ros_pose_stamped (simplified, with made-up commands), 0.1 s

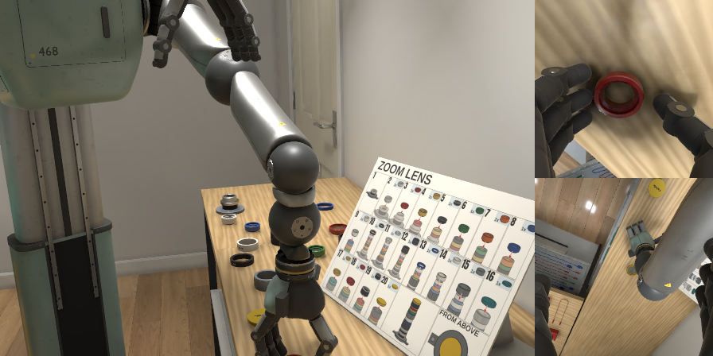R 516 43 1347, 0 0 -100, 0 100 0, 126, tips 0 -75 145, 23 74 147, 0 74 147, -23 74 147. L 628 97 871, -3 -1 -100, 93 37 -3, 53, tips 0 35 145, 23 -36 147, 0 -35 147, -23 -36 147. Base. Camera 1216 -419 1363, -75 61 -24, 64 77 -5
right_pose: {position: {x: 0.5161, y: 0.0428, z: 1.3472}, orientation: {x: 0.000, y: -1.000, z: 0.000, w: 0.002}}
right_gripper: {position: 0.1261}
right_thumb: {thumb_x: 0.0000, thumb_y: -0.0753, thumb_z: 0.1451}
right_index: {index_x: 0.0230, index_y: 0.0736, index_z: 0.1467}
right_middle: {middle_x: 0.0000, middle_y: 0.0736, middle_z: 0.1467}
right_ring: {ring_x: -0.0230, ring_y: 0.0736, ring_z: 0.1467}
left_pose: {position: {x: 0.6284, y: 0.0971, z: 0.8708}, orientation: {x: -0.560, y: -0.828, z: 0.011, w: 0.008}}
left_gripper: {position: 0.0527}
left_thumb: {thumb_x: 0.0000, thumb_y: 0.0350, thumb_z: 0.1447}
left_index: {index_x: 0.0230, index_y: -0.0357, index_z: 0.1468}
left_middle: {middle_x: 0.0000, middle_y: -0.0354, middle_z: 0.1467}
left_ring: {ring_x: -0.0230, ring_y: -0.0357, ring_z: 0.1466}
base: {forward: 0.0000, left: 0.0000, turn_left: 0.000}

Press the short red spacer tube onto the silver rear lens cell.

right_pose: {position: {x: 0.5144, y: 0.0434, z: 1.3480}, orientation: {x: 0.000, y: -1.000, z: 0.000, w: 0.001}}
left_pose: {position: {x: 0.6295, y: 0.0968, z: 0.8666}, orientation: {x: -0.560, y: -0.828, z: 0.010, w: 0.007}}
left_gripper: {position: 0.0400}
left_thumb: {thumb_x: 0.0000, thumb_y: 0.0230, thumb_z: 0.1427}
left_index: {index_x: 0.0230, index_y: -0.0287, index_z: 0.1458}
left_middle: {middle_x: 0.0000, middle_y: -0.0284, middle_z: 0.1457}
left_ring: {ring_x: -0.0230, ring_y: -0.0287, ring_z: 0.1456}
base: {forward: -0.0002, left: 0.0001, turn_left: 0.000}
